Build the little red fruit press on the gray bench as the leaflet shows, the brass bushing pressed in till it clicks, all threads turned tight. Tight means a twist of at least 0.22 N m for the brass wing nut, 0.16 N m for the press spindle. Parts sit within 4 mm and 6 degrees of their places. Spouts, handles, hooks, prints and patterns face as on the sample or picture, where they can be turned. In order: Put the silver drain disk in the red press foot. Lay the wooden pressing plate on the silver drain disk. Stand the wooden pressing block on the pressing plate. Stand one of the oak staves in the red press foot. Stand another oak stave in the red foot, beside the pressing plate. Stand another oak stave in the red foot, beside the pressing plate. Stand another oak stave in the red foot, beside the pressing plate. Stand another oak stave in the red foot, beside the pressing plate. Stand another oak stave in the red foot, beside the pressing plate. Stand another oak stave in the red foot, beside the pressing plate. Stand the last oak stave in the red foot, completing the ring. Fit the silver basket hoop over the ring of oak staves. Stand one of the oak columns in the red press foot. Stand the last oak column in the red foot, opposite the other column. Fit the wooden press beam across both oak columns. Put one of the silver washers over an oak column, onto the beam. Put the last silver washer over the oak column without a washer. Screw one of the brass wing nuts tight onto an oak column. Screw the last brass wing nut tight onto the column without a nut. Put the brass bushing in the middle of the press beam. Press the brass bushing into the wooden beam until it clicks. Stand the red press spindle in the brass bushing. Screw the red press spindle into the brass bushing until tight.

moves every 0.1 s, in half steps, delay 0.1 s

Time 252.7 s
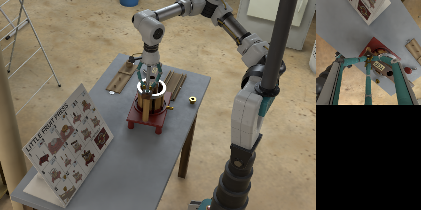C541 R511783601499600500507500600013t500488699i511507699m490506699e574710663

R500500494500598500500
R500500494500636500500e507474493
R500500494500642500500t500508498i488492495m509491496
R500500494500608500500t500503499i495499498m502495499
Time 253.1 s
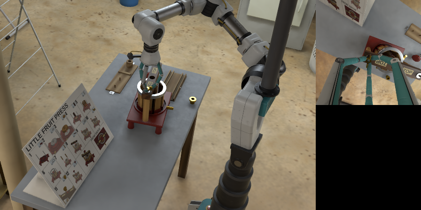C541 R511783601500600500556500583013t500487699i513504699m492509699e575707662

R500500494500564500500t500499500i499502500m498498500
R499500496500524500500t500499500i500502500m497499500
R500498497500504500500t500498500i500502500m496499500
R503498500t500498500i501502500m496499500
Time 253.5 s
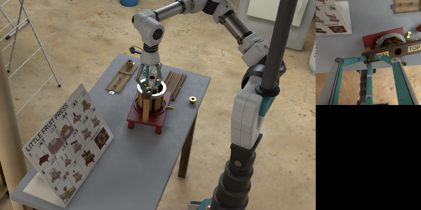C541 R510783601500600500582500557016t500486699i514507699m491510699e575705661

R506498503t500494500i504503500m491501501
R510498507500498500500t500489500i509506500m484504500
R511496515t500486500i512507500m479507500
R510496526500498500500m489505500
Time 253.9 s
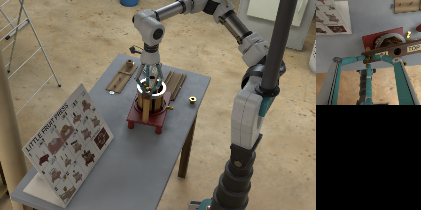C541 R511783602500600500581500558035t500476699i521511699m479512699e576706663

R508498536500496500500m497502500
R511498539500494500500i501501500
R517500536500494500500m502500500e533502524
R526498525500494500500e533498521
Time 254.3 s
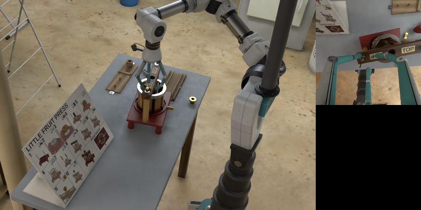C541 R513783608500600499580500560051t500467699i527515699m472516699e581707667

R532498517501494499500e534498523
R537498504501494499500t500504500e525504518
R537500493501494499500t500505500e518504513
R533500480500494500500t500506500
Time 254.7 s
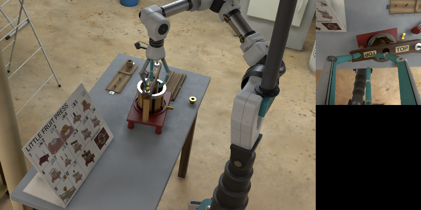C541 R517783611500600500578500563052t500465700i527515699m473516699e585706669

R531500466500492500500
R519500458501492499500t500504499
R500498459501492499500t500500499
R485498463501492499500t500497500
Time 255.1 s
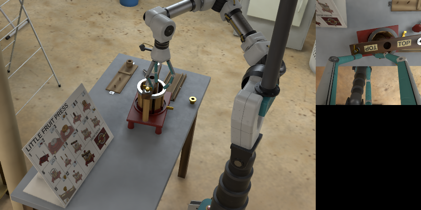C541 R521783607499600500576500565047t500473699i527515699m473516699e584706668

R476498468500492500500t500495501
R468500477500492500500t500494501
R462500489500494500500t500493501
R462500503500494500500t500493501
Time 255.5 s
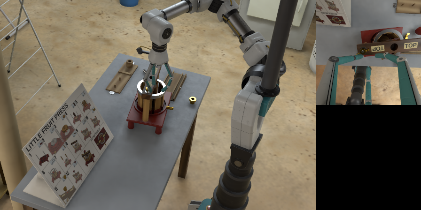C541 R517783603500600500573500569048t500471699i527515699m473516699e579706665

R465498516500494500500t500495501
R476498527500494500500
R486498535500494500500t500498501
R498500537500494500500
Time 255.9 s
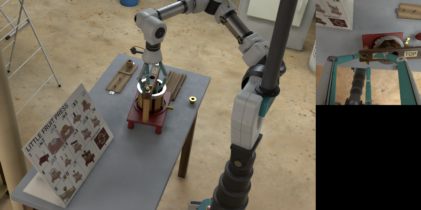C541 R512783605500600500570500571052t500465700i527515699m473516699e578708665

R510500534501494501500t500501500
R522500526501494501500t500503499e532502523
R530498518501494501500t500505499e533498521
R535498509500494500500t500507499
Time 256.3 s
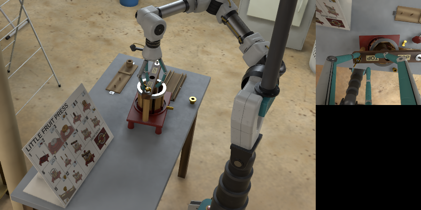C541 R513783611500600500567500574054t500463700i527515699m473516699e583708668

R537498496501494499500t500508499
R535498482501494499500t500508499
R534498466500492497500t500508499
R519496461500492500500t500502499
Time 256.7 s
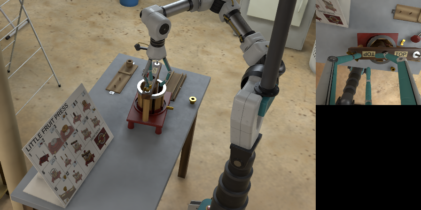C541 R519783611500600500565500576049t500470699i527515699m473516699e585708670

R505500458500492500500t500499500
R489500461500492500500
R479500465t500495501
R469498475500494500500t500494501
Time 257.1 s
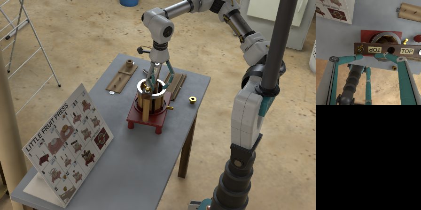C541 R519783605500600500562500579047t500474698i527515699m473516699e582707667

R462498486500494500500t500493501
R462498500500492500500t500493501
R466500510t500495501
R475500512500496500500t500497501
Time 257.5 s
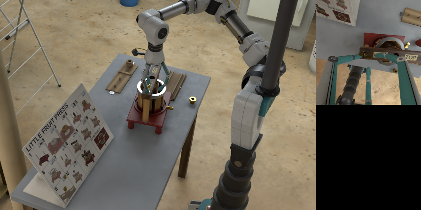C541 R514783604500600500559500581051t500468699i527515699m473516699e577708665

hold
hold
Rt500501500
hold
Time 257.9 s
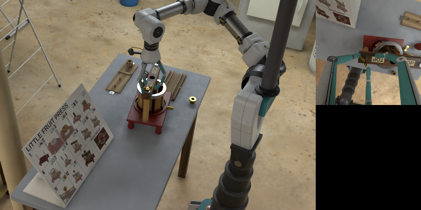C541 R511783605500600499558500582052t500465700i527515699m473516699e577709665

R501498499t500502499
R500498506t500503499
R496498517501498501500t500503499
R497498527500496500500t500504499
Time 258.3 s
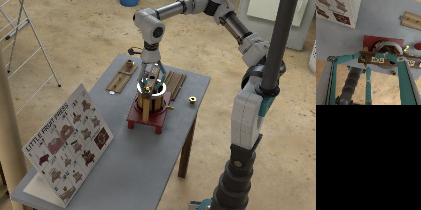C541 R511783606500600500558500582052t500466700i527515699m473516699e578709665

R504498534500494500500
R514498533500494500500t500505499e527504521
R524498526501494499500t500505500e530500521
R533498516501494499500e532496520
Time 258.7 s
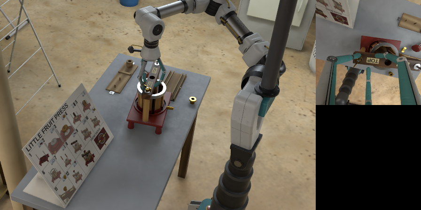C541 R512784611500600499555501583052t500466699i527515699m473516699e581710668

R537498502501494499500t500505499e525498515
R536498492500494500500t500505499
R532498479500492500500
R523498468500492500500
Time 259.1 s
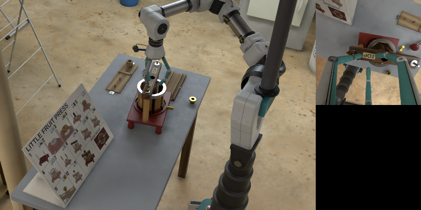C541 R517784612500600500553500585049t500471699i527515699m473516699e585709670

R512498459500492500500
R499498457500492500500t500498501
R486500458t500496501
R476500465500494500500t500494501
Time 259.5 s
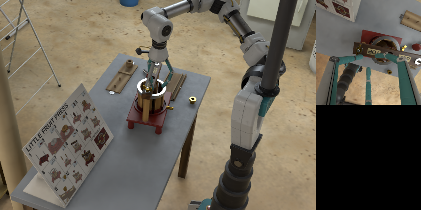C541 R519783607500600500549500587046t500475699i527515699m473516699e582708668

R467500476500494500500t500493501
R462500489500492500500t500493501
R462498503t500494501
R467498514500494500500
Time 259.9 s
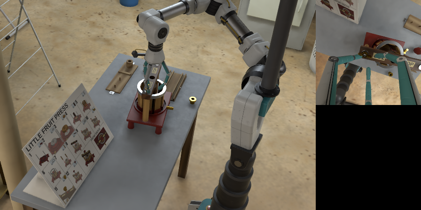C541 R514784604500600499546500589050t500469699i527515699m473516699e577709665

R474498524501494501500
R484500533501494501500
R497500535501494501500
R511498533501494499500t500502500
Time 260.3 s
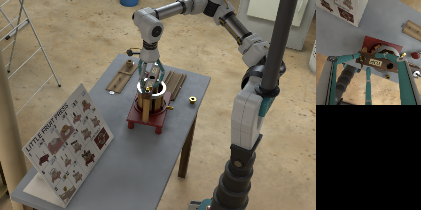C541 R509784609500600500542500591053t500464700i527515699m473516699e578711666

R523498528501494499500t500504499
R530498518501494499500t500505499
R537500507500494500500t500507499e528500518
R537498493500494500500t500507499e523496514
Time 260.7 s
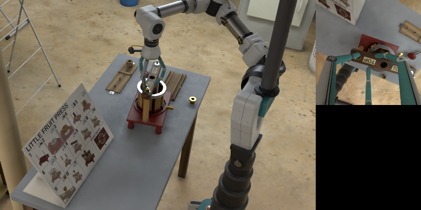C541 R512784613500600500539500592053t500464700i527515699m473516699e582711669

R541498479500492500500t500507499
R533498467500492500500t500504499
R516498461500492500500t500501500
R499500460501492499500t500498500
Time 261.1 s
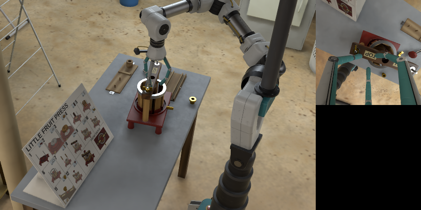C541 R518784610499600500536500593047t500473698i527515699m473516699e584710670

R488500460501492499500t500495501
R477498464500492500500t500493501
R470498473500494500500
R462498486500494500500t500493501
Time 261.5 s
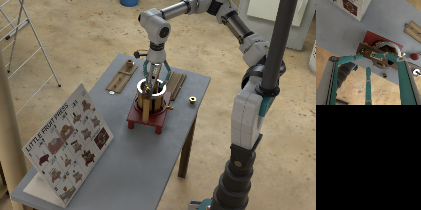C541 R516784606500600500532500595049t500471699i527515699m473516699e579710666

R462500500500494500500t500495501
R465500513500494500500t500497501
R472498523500494500500
R481498526
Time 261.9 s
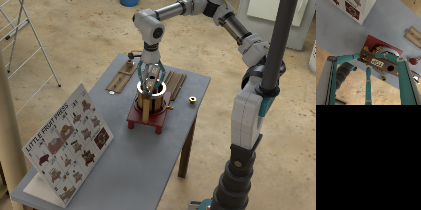C541 R510784606500600500528500596053t500465700i527515699m473516699e576711665

R491498522t500502500
R497498506t500504500
R499498484
R504498463t500502499i496498500m504497500
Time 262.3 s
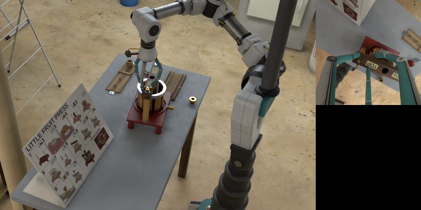C541 R508784609500600500527500596053t500464701i527515699m473516699e576712665

R515496448t500500499i491495500m509495500e489486485
R521496448t500502499i495497500m505497500
R517498465t500508499i497498499m503498499
Rt500502500i499499500m501499500
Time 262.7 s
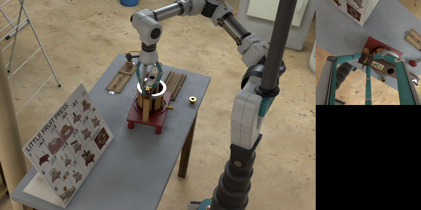C541 R510784602500600500527500596041t500467699i521512699m479512699e574709663

Rt500505500i497498500m503498500
Rt500504501
Rt500505500
Rt500505500
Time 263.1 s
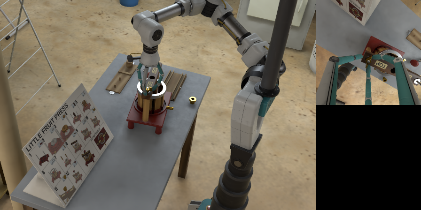C541 R510784601500600500527500596032t500474700i518510699m481511699e574709663

Rt500502499i498499500m502499500
Rt500506498i492496498m508495498
Rt500510497i486492496m514492496
R502498496500498500500t500508498i490495497m511493497
